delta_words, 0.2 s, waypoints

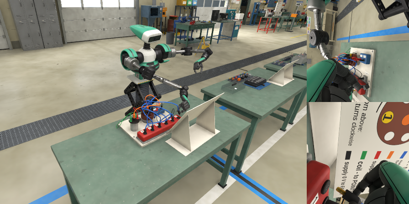R 233 778 1280, -66 41 -64, 69 -1 -72, 3, tips 15 33 124, 16 58 125, 6 45 62, -10 43 56, -22 42 51. L 442 611 1715, 6 82 -57, 99 0 10, 16, tips 15 -25 124, 15 -69 125, 6 -43 74, -10 -40 66, -21 -39 59. Base. Camera 917, 2 48 88, 100 -4 0

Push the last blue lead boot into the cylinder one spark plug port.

R right 0 tipaway 0 close 3t501519493i504479491m500500500r500500500l500500500 L right 0 open 1t500501500i500501500m500500500r500500500l500500500
